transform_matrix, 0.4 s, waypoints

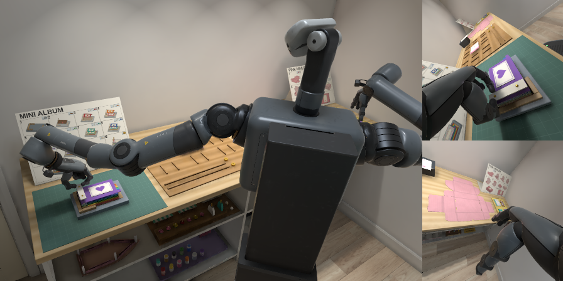R 538 -282 338, 0 0 -100, 100 0 0, 96, tips 17 -13 122, 29 106 123, 6 107 125, -18 107 121. L 54 742 73, 1 0 -100, -82 58 0, 5, tips 17 -30 108, 25 -60 110, 6 -44 64, -14 -42 57. Base. Camera -700 115 847, 84 15 -52, 21 -97 7
right matrix: 0.000 1.000 0.000 0.538 1.000 0.000 0.001 -0.282 0.001 0.000 -1.000 0.338; gripper: 0.096; thumb: 0.017 -0.013 0.122; index: 0.029 0.106 0.123; middle: 0.006 0.107 0.125; ring: -0.018 0.107 0.121
left matrix: -0.579 -0.815 0.005 0.054 -0.815 0.579 0.003 0.742 -0.006 -0.003 -1.000 0.073; gripper: 0.005; thumb: 0.017 -0.030 0.108; index: 0.025 -0.060 0.110; middle: 0.006 -0.044 0.064; ring: -0.014 -0.042 0.057
base: 0.000 0.000 0.000

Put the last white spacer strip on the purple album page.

right matrix: 0.000 1.000 0.000 0.538 1.000 0.000 0.000 -0.282 0.000 0.000 -1.000 0.338
left matrix: -0.572 -0.820 0.004 0.054 -0.820 0.572 0.004 0.742 -0.005 -0.001 -1.000 0.066; gripper: 0.000; thumb: 0.018 -0.037 0.106; index: 0.025 -0.054 0.107; ring: -0.013 -0.041 0.057
